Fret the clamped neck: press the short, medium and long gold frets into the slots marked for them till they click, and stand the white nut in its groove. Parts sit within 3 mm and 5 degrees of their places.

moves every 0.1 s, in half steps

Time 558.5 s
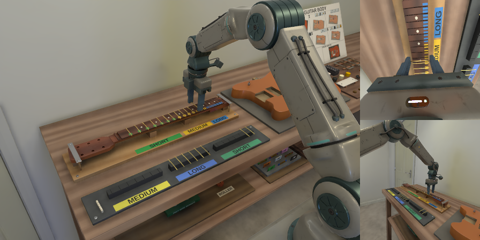C536 R518650473500600500553500416050e550549402

hold
hold
R500510500
R501520501
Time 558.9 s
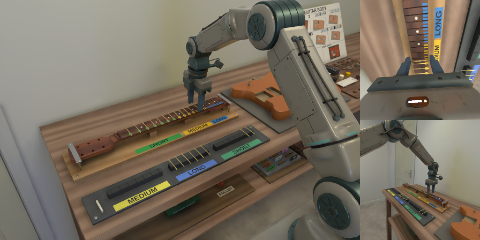C536 R518651473500600500553500415050e550549403

R501524501
R500520500
R500520500
R500520500
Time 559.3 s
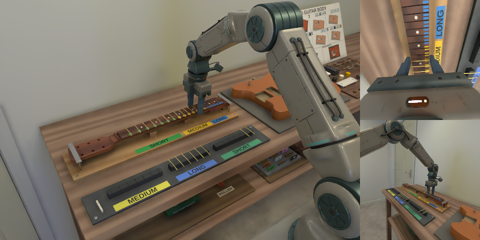C536 R518653473500600500553501415050e550550404

R500510500
R500496500
R500494500
hold
hold
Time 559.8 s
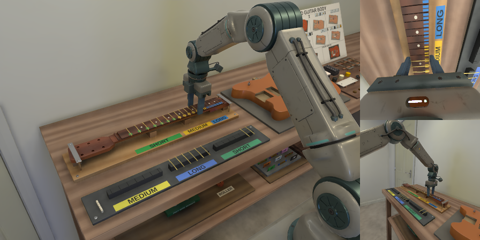C536 R518654473500600500553500415050e550550404

R500494500500500500515
hold
hold
hold
hold
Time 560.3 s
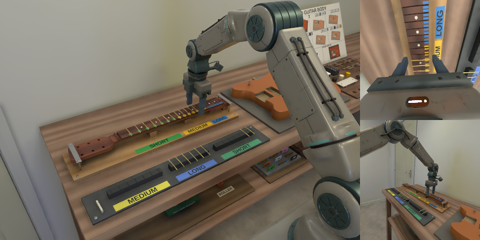C536 R518653473500600500553500415065e550550403

hold
R500496500
R500482500
R513474493
R534472480
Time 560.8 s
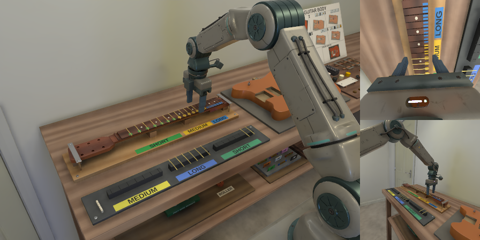C536 R518650473500600500554500416065e551548402

R557476466
R577482455
R587492448
R591500447
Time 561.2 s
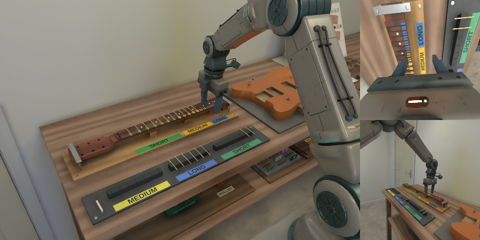C536 R533646464500600500553500415065e559538396

R589508448
R589514448
R585522449
R579532452
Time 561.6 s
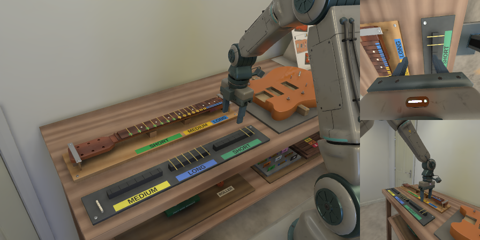C536 R551649453500600500553500415065e568531390

R564540462
R543546475
R521542487
R507536496
